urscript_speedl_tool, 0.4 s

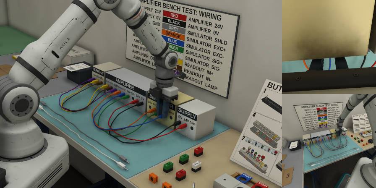R 108 640 1300, 0 100 0, 66 0 -75, 20. Base. Camera 700, 2 40 92, 100 -4 0

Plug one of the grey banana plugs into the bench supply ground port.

speedl(in_tool([-0.076, 0.020, -0.061, 0.00, 0.00, 0.33]), a=5)
rq_move(200)
set_base([0.000, 0.000, 0.000])
